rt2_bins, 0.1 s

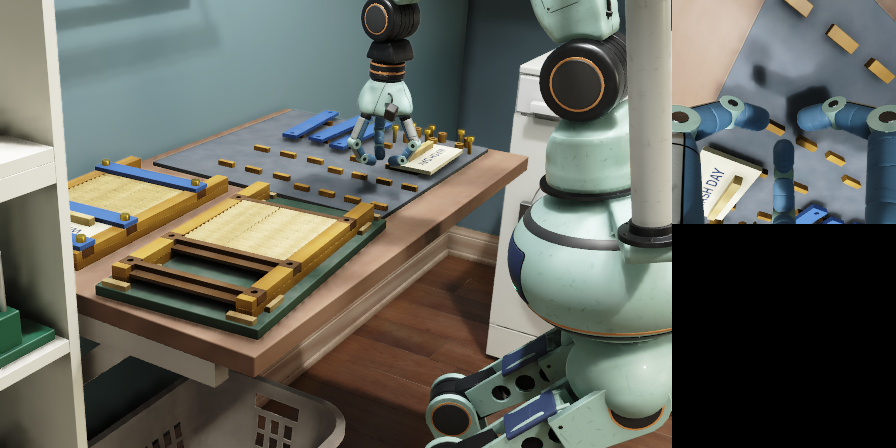R 273 -137 61, 0 1 -100, 95 -31 0, 26, tips 0 -22 132, 18 10 132, -18 10 132. Base. Camera 148 1351 550, 12 -92 -38, -99 -15 4

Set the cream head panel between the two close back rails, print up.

0 121 106 128 129 128 127 208 128 128 128 128 128 128 128 128 128 128 128 128
